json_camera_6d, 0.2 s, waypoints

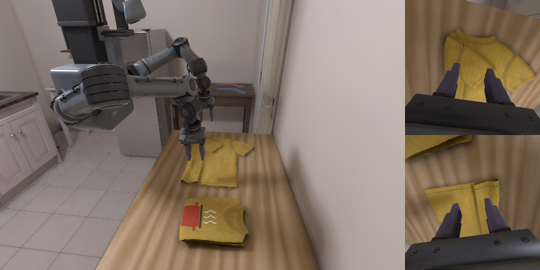R -26 87 862, 9 88 47, -99 2 16, 45. L 23 -89 1185, 9 88 46, 99 -2 -16, 47. Base. Camera 624, -2 -88 -47
{"right": {"position": [-0.026, 0.087, 0.862], "rotation": [-0.126, 0.475, -0.871, -0.988, 0.023, 0.156], "gripper": 0.045}, "left": {"position": [0.023, -0.089, 1.185], "rotation": [0.131, -0.471, 0.872, 0.987, -0.021, -0.160], "gripper": 0.047}, "base": [0.000, 0.000, 0.000]}

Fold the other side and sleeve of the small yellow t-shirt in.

{"right": {"position": [-0.004, 0.085, 0.857], "rotation": [-0.126, 0.471, -0.873, -0.990, -0.011, 0.137], "gripper": 0.049}, "left": {"position": [0.044, -0.088, 1.175], "rotation": [0.131, -0.468, 0.874, 0.990, 0.013, -0.141], "gripper": 0.047}, "base": [0.000, 0.000, 0.000]}
